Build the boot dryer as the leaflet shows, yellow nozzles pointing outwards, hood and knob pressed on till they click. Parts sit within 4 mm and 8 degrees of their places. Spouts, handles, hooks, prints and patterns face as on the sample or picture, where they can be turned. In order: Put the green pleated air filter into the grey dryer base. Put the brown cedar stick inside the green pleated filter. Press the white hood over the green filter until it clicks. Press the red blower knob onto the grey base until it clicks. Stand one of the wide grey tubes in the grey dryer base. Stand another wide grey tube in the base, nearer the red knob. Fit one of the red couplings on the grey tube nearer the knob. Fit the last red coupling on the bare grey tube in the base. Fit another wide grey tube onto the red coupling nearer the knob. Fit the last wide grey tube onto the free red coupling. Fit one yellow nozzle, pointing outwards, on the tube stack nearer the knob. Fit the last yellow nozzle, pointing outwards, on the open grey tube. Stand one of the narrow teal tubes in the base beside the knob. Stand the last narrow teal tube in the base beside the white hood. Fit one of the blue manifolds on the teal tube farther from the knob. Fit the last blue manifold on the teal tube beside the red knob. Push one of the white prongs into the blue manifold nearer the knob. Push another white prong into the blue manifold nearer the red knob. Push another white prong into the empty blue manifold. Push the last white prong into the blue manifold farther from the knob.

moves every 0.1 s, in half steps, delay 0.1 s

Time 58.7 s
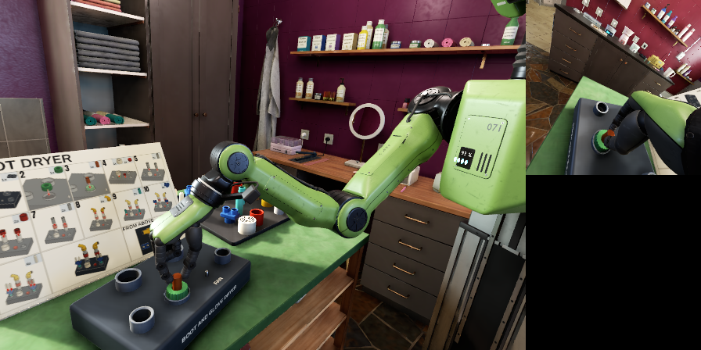C517 R472578356499600499415499447004t517533624i516560626m507545563r490543556e553561393

R500510500
R500510500
R502510501
R502510501
R500510500
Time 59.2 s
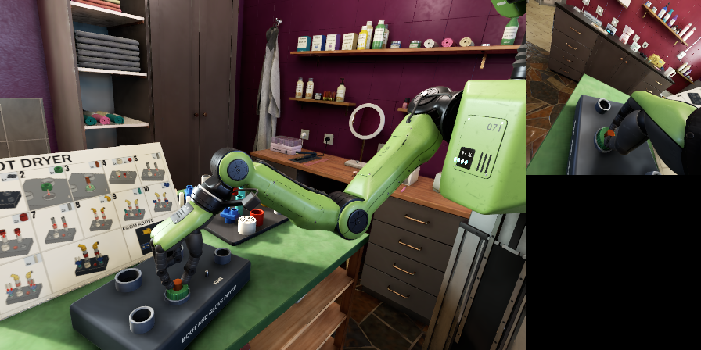C517 R472581356499600499415499447004t517533624i516560626m507545563r490543556e554562394

hold
R500506500500500500500
hold
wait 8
Rt500511497
Rt500508498i501492497
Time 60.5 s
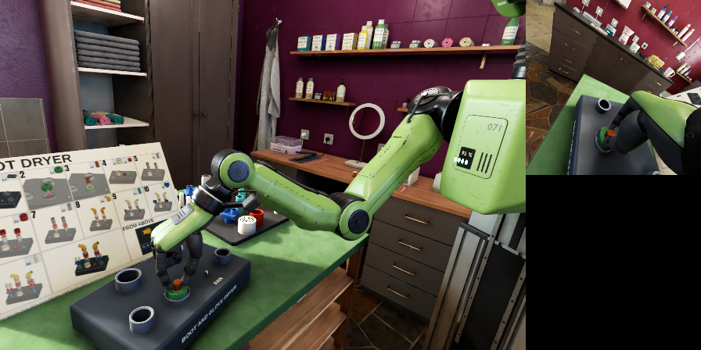C517 R472582356499600499415498447004t517533624i516559626m507545563r490543556e554562394

Rt500502499i500498499
R500504500t500499500i500501500
Rt500497500i500502500
Rt500496500i500503500
Rt500495500i499505500m500500501
Rt499495500i499507500m500499505r500498505
Rt499498500i499507500m500499504r500497506
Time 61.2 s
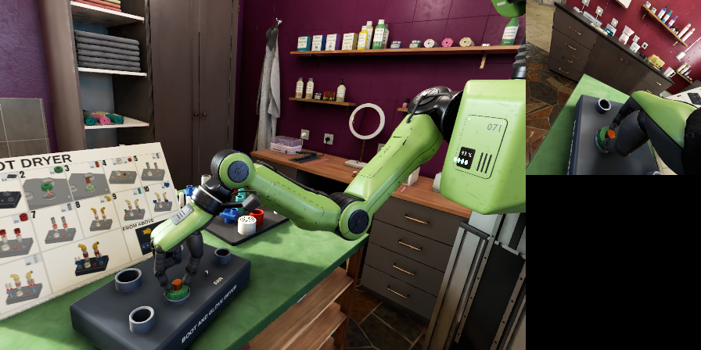C517 R472582356499600499415498447009t516529624i516562625m507545563r490543556e554562394

Ri499503500m500499507r500497507
Ri500499500r500499505
Rm500500505r500500504
R500490500
R500476500m499500502
